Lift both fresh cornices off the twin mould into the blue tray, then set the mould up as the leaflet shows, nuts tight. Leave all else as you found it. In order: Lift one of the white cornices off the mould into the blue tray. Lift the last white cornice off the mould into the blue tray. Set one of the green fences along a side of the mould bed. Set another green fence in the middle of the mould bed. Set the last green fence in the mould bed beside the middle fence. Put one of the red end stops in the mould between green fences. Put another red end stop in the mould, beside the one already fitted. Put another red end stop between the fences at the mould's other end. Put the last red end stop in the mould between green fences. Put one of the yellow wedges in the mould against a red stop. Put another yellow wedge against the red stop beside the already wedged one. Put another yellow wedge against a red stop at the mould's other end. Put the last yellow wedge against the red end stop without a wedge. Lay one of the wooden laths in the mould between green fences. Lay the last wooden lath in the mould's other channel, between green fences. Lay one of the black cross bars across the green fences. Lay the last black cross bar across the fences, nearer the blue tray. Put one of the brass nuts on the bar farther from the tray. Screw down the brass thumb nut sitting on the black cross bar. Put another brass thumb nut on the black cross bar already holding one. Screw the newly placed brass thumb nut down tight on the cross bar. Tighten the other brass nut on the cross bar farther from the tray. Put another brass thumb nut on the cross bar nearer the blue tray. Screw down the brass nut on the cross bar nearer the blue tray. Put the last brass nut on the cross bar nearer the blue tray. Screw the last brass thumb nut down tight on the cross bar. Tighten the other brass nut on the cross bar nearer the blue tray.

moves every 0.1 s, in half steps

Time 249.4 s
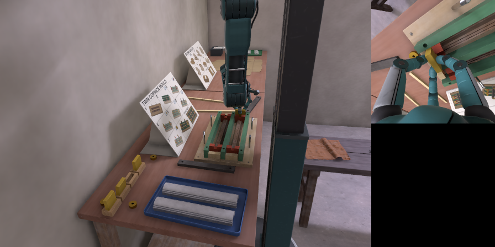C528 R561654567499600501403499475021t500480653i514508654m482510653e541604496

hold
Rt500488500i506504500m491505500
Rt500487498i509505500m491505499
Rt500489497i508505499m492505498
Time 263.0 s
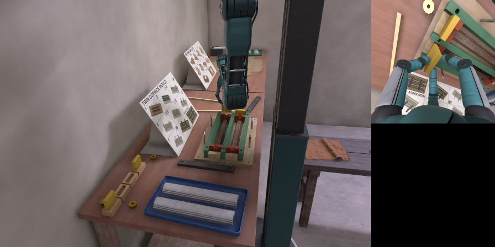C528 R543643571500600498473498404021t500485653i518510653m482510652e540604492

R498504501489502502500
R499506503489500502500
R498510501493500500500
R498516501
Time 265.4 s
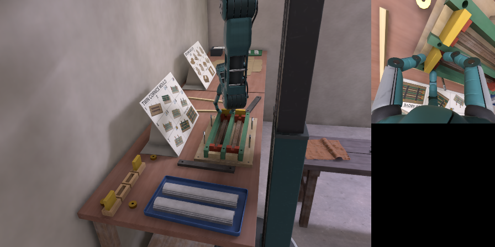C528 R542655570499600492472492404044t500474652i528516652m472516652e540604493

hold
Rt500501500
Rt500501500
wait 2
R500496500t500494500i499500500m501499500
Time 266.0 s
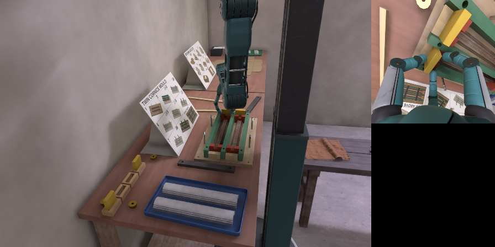C528 R542655570499600492472492404041t500476652i527516653m473516652e540604493

R500490500
R500478500t500494500
R500466500
R497460499498500501500t500499500
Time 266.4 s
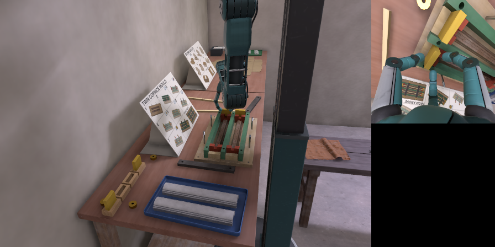C528 R542651570499600492472492404044t500470652i526515653m474515652e540604493

R492460495
R478468488497498499500
R462478477498496497500
R445488462495492496500
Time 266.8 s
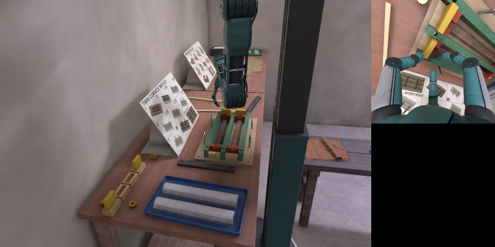C528 R538644568500600491473491404044t500470652i526515653m474515652e539604494

R432494446495488496500
R424498432496486498500
R420500423497484499500
R423502416496482500500
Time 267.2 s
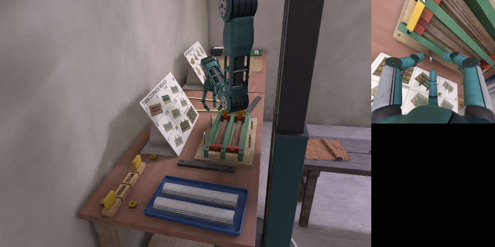C528 R525643557503599489481489402044t500470652i526515653m474515652e540605485

R426502414497480502500
R428502413498478504500
R430502409499478503500
R431502406499476503500
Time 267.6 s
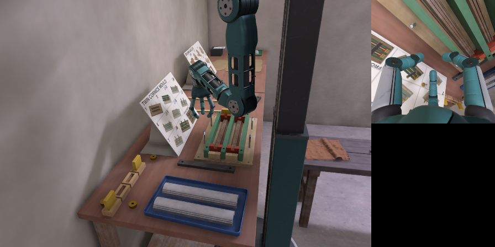C528 R508643537505599488498488401044t500470652i526515653m474515652e546604478

R435502406499474506500
R437502405499474506500
R438502402502474506500
R439504401500472504500
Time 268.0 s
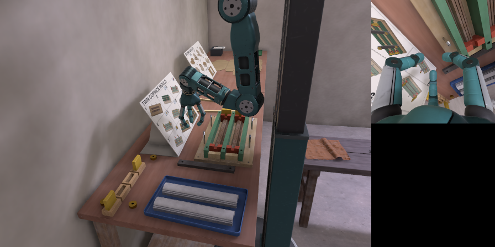C528 R495644517504599491516490402044t500470652i526515653m474515652e553603479

R439504401500472504500
R439504401502470503500
R440504398503468505500
R440504398502468503500
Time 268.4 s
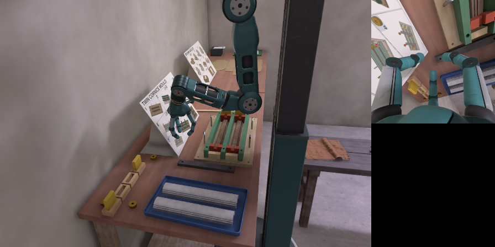C528 R485644499504600494534493406044t500470652i526515653m474515652e551604485

R438506399504466502500
R438508402506466501500
R435508402503464501500
R430508405502464499500
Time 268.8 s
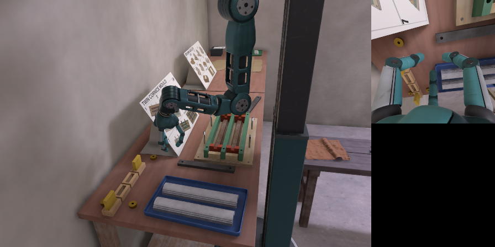C528 R473646479504600499556497417044t500470652i526515653m474515652e539605484

R428510409502466499500
R425510412502466499500
R425508415502466499500
R421508417500468500500
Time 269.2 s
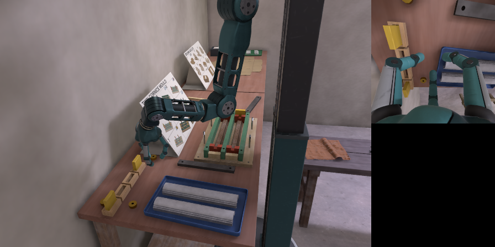C528 R456648458505600503577498436044t500470652i526515653m474515652e523602475

R420508418498470501500
R421508420497472502500
R421508420497472502500
R419508421496472505500
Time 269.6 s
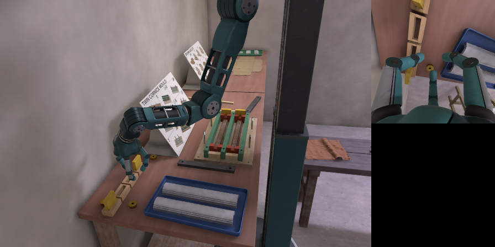C528 R439650441505600503588497453044t500470652i526515653m474515652e509596465

R421508420496474505500
R427506426496476505500
R436504434494480506500
R455504455496486505500
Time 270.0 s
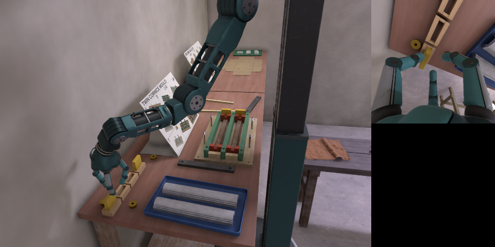C528 R425651427502600502595499468044t500470652i526515653m474515652e495585455

R475502476498492504500
R490500492
R499500498
R500500500498500501500
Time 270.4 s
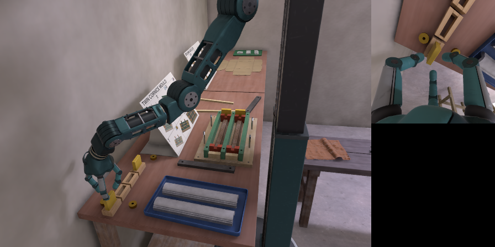C528 R421652422500600500596500473044t500470652i526515653m474515652e492582453

hold
hold
hold
R501502502
R502506503
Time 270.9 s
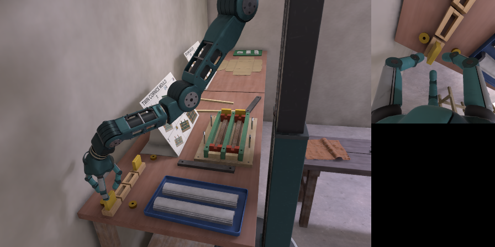C528 R420652422500600500596500473044t500470652i526515653m474515652e492582453

R504516502
R504524502
R501528502
R500528500
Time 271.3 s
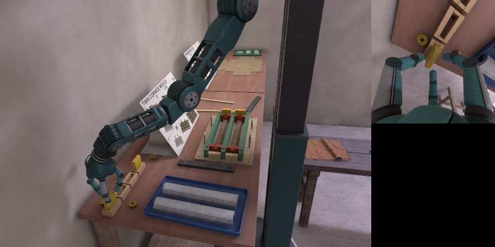C528 R421656423500600500596500473044t500470652i526515653m474515652e492582453

R500520500
R500510500
hold
hold
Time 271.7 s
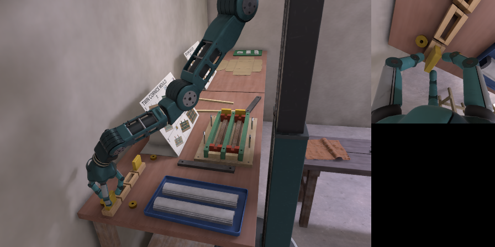C528 R421659423500600500596500473044t500470652i526515653m474515652e491581452

R500500500
hold
Rt500509500i491495500m509495500
Rt500514501
Rt500515500
hold
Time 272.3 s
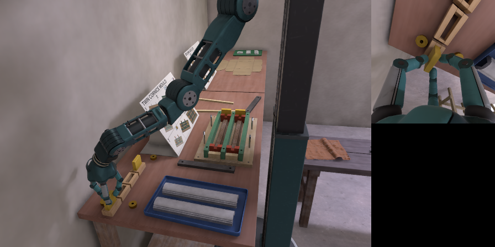C528 R421659423500600500596500473027t500479653i520511653m480511653e491581452

Rt500505499i498499500m502499500
Rt500507498i497498499m503498500
Rt500510497i495497499m504497499
Rt500512496i494497498m506497499
Rt500513494i493496497m507496497
Rt500514493i492495496
Rt500514491i491495495m508495495
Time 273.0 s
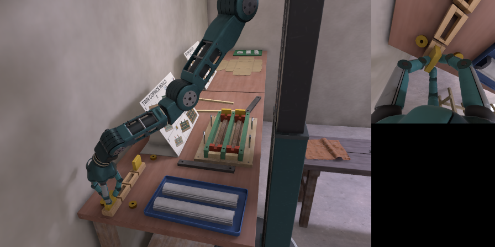C528 R421659423500600500596500473021t500485653i518510653m482510653e491581452

hold
hold
R500496500
R500490500
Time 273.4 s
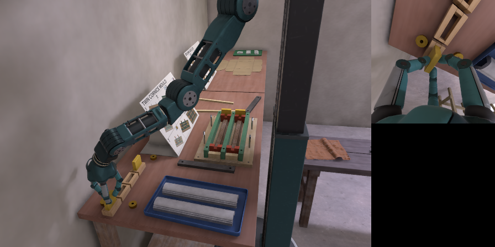C528 R421659423500600500596500473020t500485652i517510652m483510652e491581452

R500478500
R500466500
R500456500
R501450502
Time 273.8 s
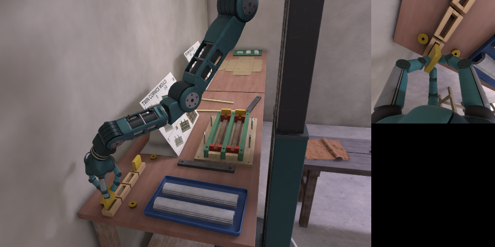C528 R421651423500600500596500473020t500485652i517510652m483510652e493583453

R501444502
R500438500
R500436500
R500438500
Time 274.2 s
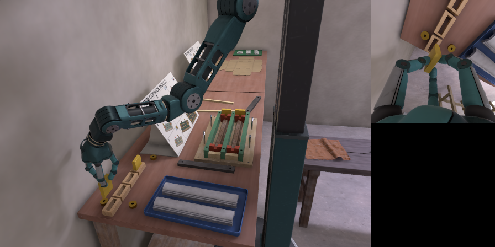C528 R421639423500600500596500473020t500485652i517510652m483510652e494584454

R500456500
R500474500
R500490500
hold
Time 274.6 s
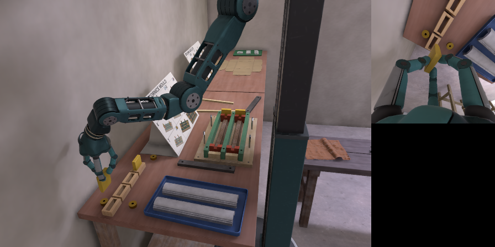C528 R421634423500600500596500473020t500485652i517510652m483510652e493584454

hold
hold
B495500500
B486500499
B474500499
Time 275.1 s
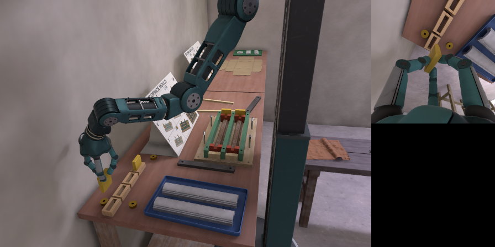C528 R422634423500600500596500473020t500485652i517510652m483510652e495584453

B464500498
B454500498
B446500497
B439500497
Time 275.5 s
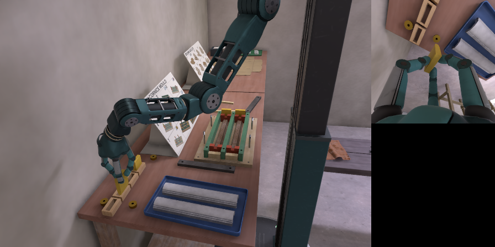C528 R440634418500600500596500472020t500485652i517510652m483510652e512584449

R500498500 B434500497
B431500497
B429500496
B429500496
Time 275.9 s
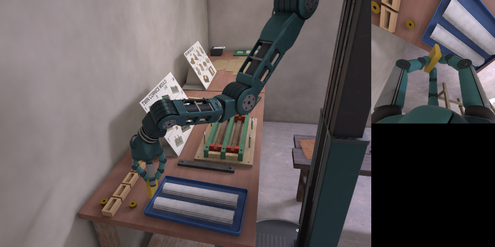C528 R463634413500600500596500472020t500485652i517510652m483510652e539584442

B431500496
B433500497
B438500497
B445500497
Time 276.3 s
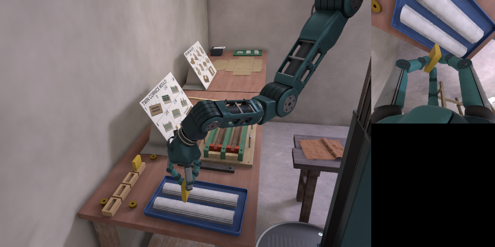C528 R493633405500600500596500471020t500485652i517510652m483510652e566584435

B454500497
B462500498
B472500499
B483500499
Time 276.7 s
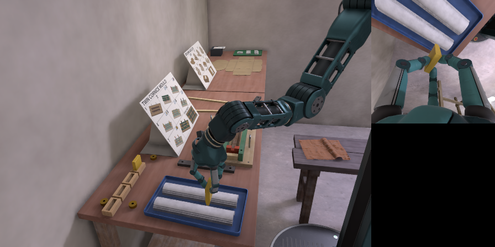C528 R509633401500600500595500470020t500485652i517510652m483510652e582584430

B493500500
hold
hold
hold
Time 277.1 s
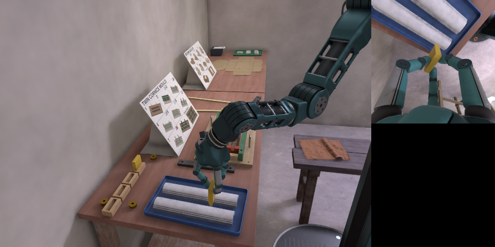C528 R510634401500600500595500470020t500485652i517510652m483510652e583584430

hold
hold
hold
hold
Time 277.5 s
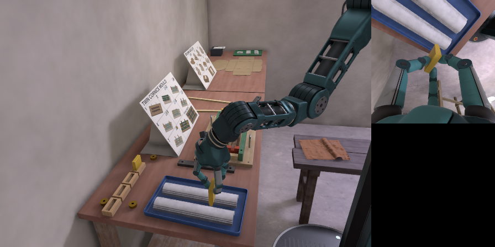C528 R510634401500600500595500470020t500485652i517510652m483510652e583584430

hold
R500500507500504500500
R503500515500508500500
R505498535500518500500
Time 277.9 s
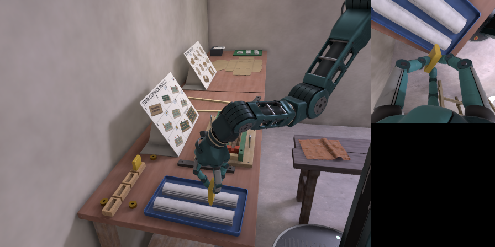C528 R510634402500600500595500468020t500485652i517510652m483510652e583584430

R505498554500526500500
R508498569500534500500
R508498576500538500500
R508498579500540500500
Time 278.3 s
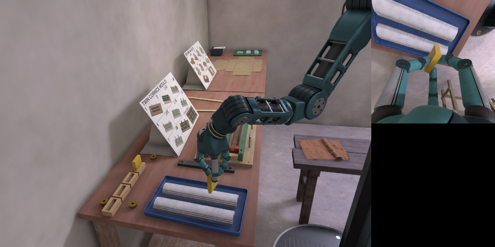C528 R512633415500600500585500447020t500485652i517510652m483510652e585587436

R508500579502540499500
R509502578502540499500
R509502578500540500500
R507502578500540500500
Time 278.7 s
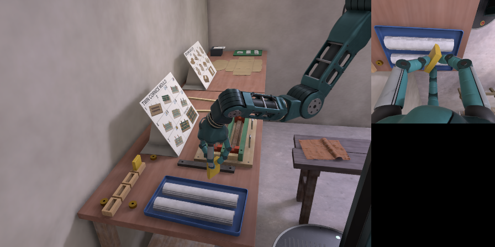C528 R514633432499600499566500425020t500485652i517510652m483510652e586589442

R508504579502540499500
R508504579502540499500
R509506578500540500500
R509506578500540500500
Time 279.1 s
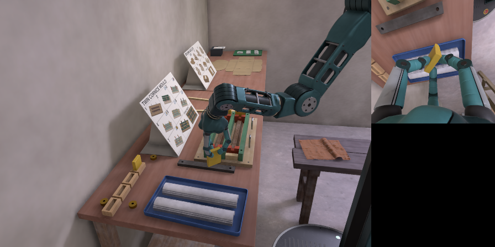C528 R515634446500600500545500411020t500485652i517510652m483510652e586590448

R509508578502538499500
R508510579502538499500
R508510579500540500500
R508510579500540500500
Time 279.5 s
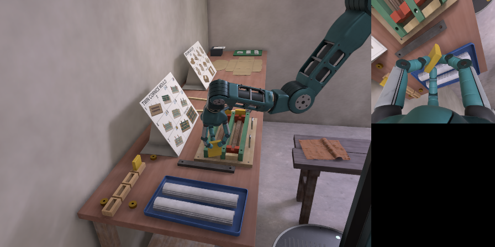C528 R517636464500600500515500401020t500485652i517510652m483510652e584590454

R509512578500540500500
R508512576502540499500
R507514575502538499500
R506516566500534500500
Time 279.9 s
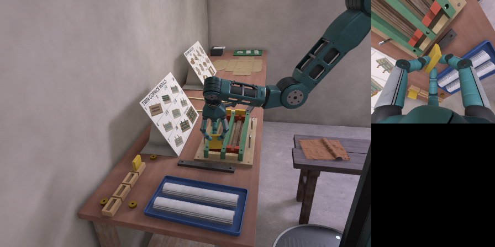C528 R519638479500600500490500401020t500485652i517510652m483510652e582589461

R505518554500528500500
R504514534500518500500
R503510515
hold
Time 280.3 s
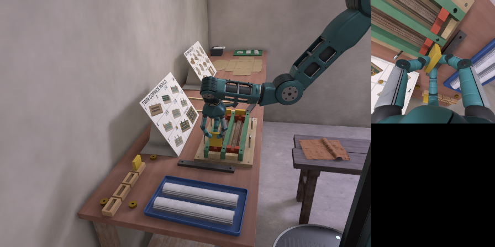C528 R520642488500600499473499404020t500485652i517510652m483510652e580588465

R500502500
hold
hold
hold
R500500500
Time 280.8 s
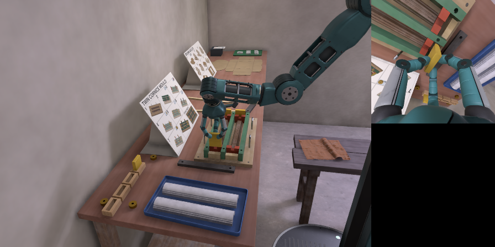C528 R519642489500600500473500404020t500485652i517510652m483510652e580588465

R500502500
R498504501500502500500
R497508502
R497510502
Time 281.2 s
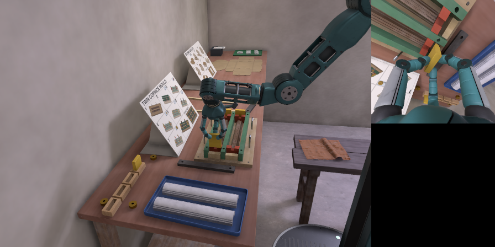C528 R519643489500600500472500404020t500485652i517510652m483510652e580587465

R498514501
R501518502
R501520502
R501524502
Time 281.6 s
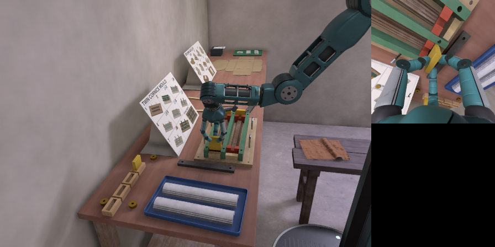C528 R519647489500600500472500404020t500485652i517510652m483510652e580587465

R499526503
R501526502
R501526502
R501522502
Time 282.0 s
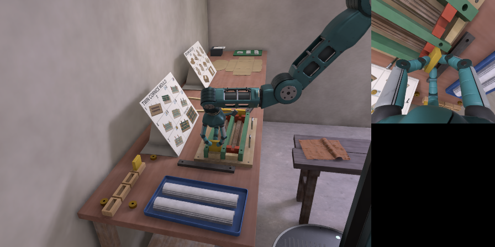C528 R519653490500600500472500404020t500485652i517510652m483510652e580587465

R500516500
R500508500
R500504500
hold
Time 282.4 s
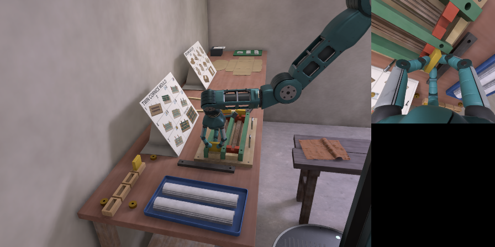C528 R519655490500600500472500404020t500485652i517510652m483510652e579587465

hold
Rt500490500i510506500m490506500
Rt500487499i508505498m492505498
Rt500489497
Rt500492500i509505500m492505500
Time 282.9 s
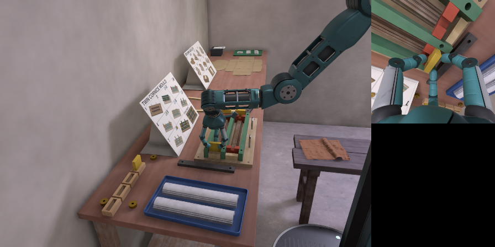C528 R519655490500600500472500404038t500474651i524514651m476514651e579587465

Rt500501501i504502501m496502501
Rt500503502i502501502m498501502
Rt500505501
hold
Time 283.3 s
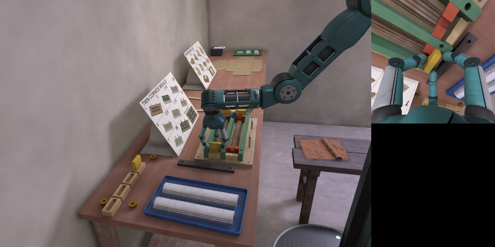C528 R519655490500600500472500404043t500475652i528516652m472516652e579587465

hold
hold
hold
R500496500
R500490500
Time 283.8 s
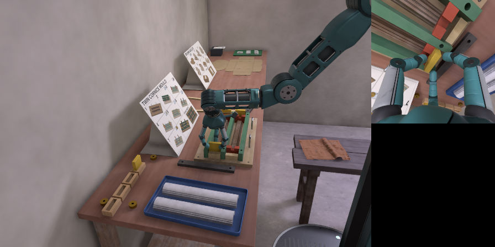C528 R519654490500600500472500404041t500477652i527516652m472516652e579587465

R500478500
R500468500
R501460497500498500500
R500460490500496500500
